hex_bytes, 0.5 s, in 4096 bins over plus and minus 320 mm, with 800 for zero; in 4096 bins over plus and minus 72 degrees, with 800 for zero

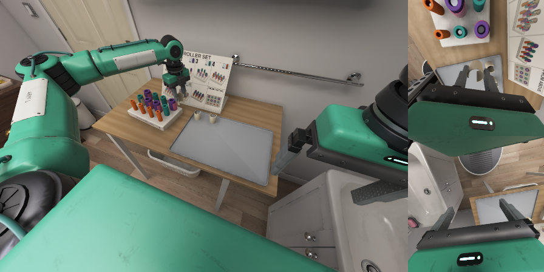R 179 212 82, -1 100 1, -92 -1 38, 110. L -118 392 569, 1 100 0, 72 -1 70, 36. Camera 560, 0 77 63, 100 0 0

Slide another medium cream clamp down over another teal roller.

800802800800800800000A927878038077F5C5AB73
